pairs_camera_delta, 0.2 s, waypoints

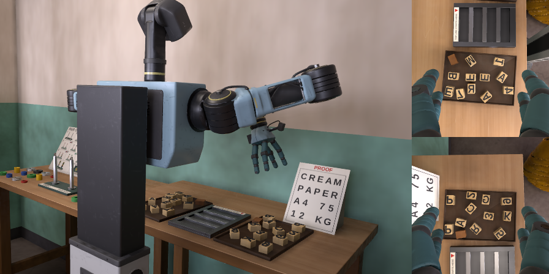R 217 96 1218, 27 95 -12, -60 7 -79, 112, tips 19 -66 131, 19 66 131, -19 66 131, -19 -66 131. L -143 49 1499, 28 95 -12, -60 8 -80, 112, tips 19 66 131, 19 -66 131, -19 -66 131, -19 66 131. Base. Camera 484, 4 -99 -12

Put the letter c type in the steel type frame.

R: position x=+4 y=+15 z=+2 rotation rx=-0.2 ry=-4.9 rz=-1.0 grip=-18 thumb thumb_x=+0 thumb_y=+12 thumb_z=+0 index index_x=+0 index_y=-12 index_z=+0 middle middle_x=+0 middle_y=-12 middle_z=+0 ring ring_x=+0 ring_y=+12 ring_z=+0 | L: position x=-1 y=+14 z=+7 rotation rx=+0.2 ry=-8.7 rz=-1.0 grip=-17 thumb thumb_x=+0 thumb_y=-12 thumb_z=+0 index index_x=+0 index_y=+12 index_z=+0 middle middle_x=+0 middle_y=+12 middle_z=+0 ring ring_x=+0 ring_y=-12 ring_z=+0 | base forward=+0 left=+0 turn_left=+0.0
